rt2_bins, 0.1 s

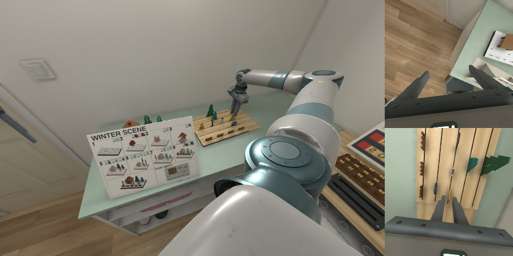R 386 -779 78, 0 0 -100, 91 -42 0, 22. L 684 160 308, 0 1 -100, 9 -100 -1, 128. Base. Head -47 44. Camera 111 -63 633, 49 -52 -70, -73 -68 0

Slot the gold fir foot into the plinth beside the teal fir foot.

0 128 128 126 128 128 128 210 128 128 128 128 128 128 0 128 128 128 128 128
